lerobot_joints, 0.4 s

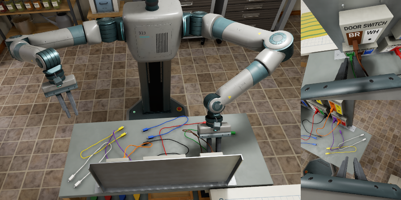R joints 101 73 -81 122 94 -90 30, 527 -383 226, 29 11 -95, 34 -94 0, 22. L joints 107 39 -123 110 57 -56 86, 716 220 74, 56 0 -83, 1 -100 0, 22. Torso joints 687. Base. Camera 1130 -25 1002, -64 -1 -77, 4 100 -5
{"right_j1.pos": 101.4, "right_j2.pos": 73.4, "right_j3.pos": -80.5, "right_j4.pos": 122.5, "right_j5.pos": 94.5, "right_j6.pos": -89.5, "right_j7.pos": 30.3, "right_grip.pos": 17, "left_j1.pos": 107.3, "left_j2.pos": 38.6, "left_j3.pos": -123.4, "left_j4.pos": 109.9, "left_j5.pos": 57.1, "left_j6.pos": -56.1, "left_j7.pos": 86.3, "left_grip.pos": 17, "t1.pos": 687.3, "forward.pos": 0.0, "left.pos": 0.0, "turn_left.pos": 0.0}

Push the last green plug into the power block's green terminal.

{"right_j1.pos": 101.4, "right_j2.pos": 73.4, "right_j3.pos": -80.6, "right_j4.pos": 122.4, "right_j5.pos": 94.5, "right_j6.pos": -89.5, "right_j7.pos": 30.3, "right_grip.pos": 17, "left_j1.pos": 111.6, "left_j2.pos": 39.1, "left_j3.pos": -122.1, "left_j4.pos": 117.2, "left_j5.pos": 61.2, "left_j6.pos": -69.0, "left_j7.pos": 101.5, "left_grip.pos": 17, "t1.pos": 687.2, "forward.pos": 0.2, "left.pos": 0.0, "turn_left.pos": 0.0}
